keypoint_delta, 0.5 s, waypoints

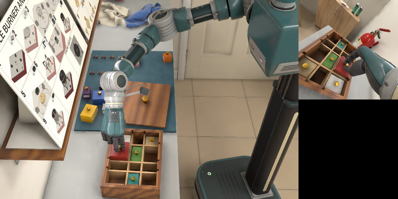R -102 952 752, 1 100 -9, -1 -9 -100, 3, tips 15 37 124, 24 52 126, 7 58 126, -10 42 57, -21 40 54. Base. Camera 1043, 0 70 72, 100 0 0

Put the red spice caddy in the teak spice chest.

R500514500500499496500500505t502512496i498495498m500494498r500500500l501500500 B500500500
